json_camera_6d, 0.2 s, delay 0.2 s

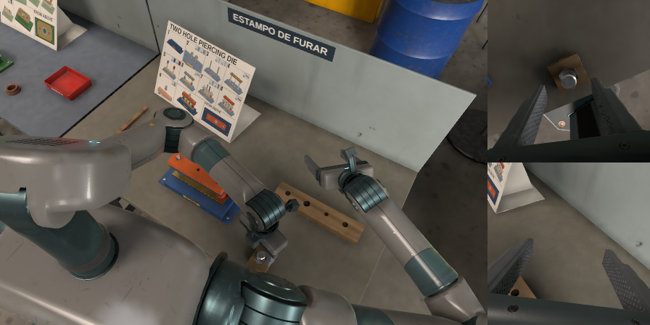R 241 -16 1023, -15 -35 92, 98 -16 10, 100. L 49 248 977, 1 56 83, 64 63 -43, 64. Base. Camera 1051, -1 -56 -83
{"right": {"position": [0.241, -0.016, 1.023], "rotation": [-0.112, -0.923, -0.369, 0.983, -0.158, 0.096], "gripper": 0.100}, "left": {"position": [0.049, 0.248, 0.977], "rotation": [0.766, -0.537, 0.355, 0.643, 0.633, -0.431], "gripper": 0.064}, "base": [0.000, 0.000, 0.000]}

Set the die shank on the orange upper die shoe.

{"right": {"position": [0.241, -0.016, 1.023], "rotation": [-0.113, -0.923, -0.368, 0.983, -0.158, 0.095], "gripper": 0.100}, "left": {"position": [0.051, 0.273, 1.015], "rotation": [0.762, -0.542, 0.353, 0.647, 0.628, -0.433], "gripper": 0.047}, "base": [0.000, 0.000, 0.000]}
